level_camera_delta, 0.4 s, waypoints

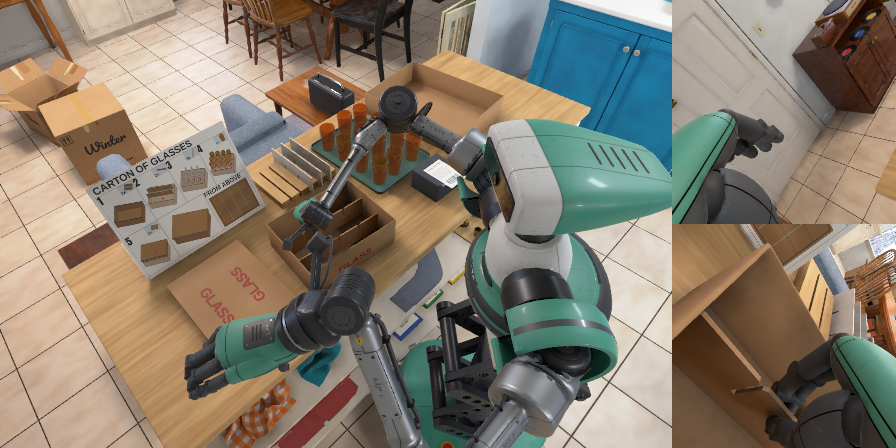R -115 961 828, 25 93 25, -64 -4 77, 0, tips 15 38 124, 24 53 125, 7 52 125, -10 42 56, -22 42 51. L -162 574 247, -27 96 -3, 95 27 13, 96, tips 15 12 123, 21 -106 124, 4 -106 125, -13 -107 122, -28 -104 102. Base. Camera 1029, -4 75 66, 100 5 0

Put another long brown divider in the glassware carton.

R500505500500501500500t501513495i499494497m499493496r500501500l500500500 L500499500500500500500t500500500 B500500500
